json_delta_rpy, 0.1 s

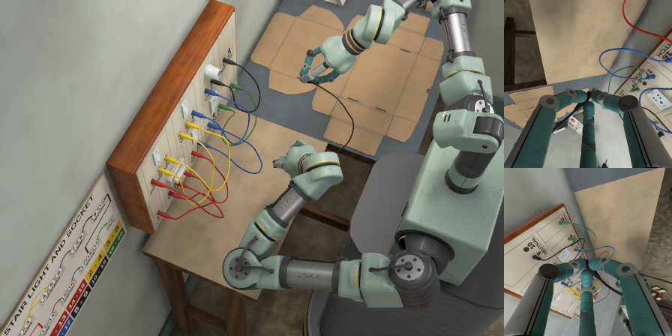R 445 -206 346, 56 31 -77, -68 70 -22, 7, tips 0 -13 147, 11 4 144, -10 3 144. L 417 -39 221, 48 -42 -77, 75 65 12, 7, tips 0 14 147, 11 -4 144, -9 -4 143. Base. Camera 155 766 1660, 20 -45 -87, -91 -41 0

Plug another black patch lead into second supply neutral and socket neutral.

{"right": {"position": {"x": 7.8, "y": -1.4, "z": 10.6}, "rotation": {"roll": 1.4, "pitch": -2.3, "yaw": 0.9}, "grip": 0.00}, "left": {"position": {"x": 10.9, "y": -8.7, "z": 4.4}, "rotation": {"roll": -1.5, "pitch": -2.8, "yaw": -1.8}, "grip": 0.00}}
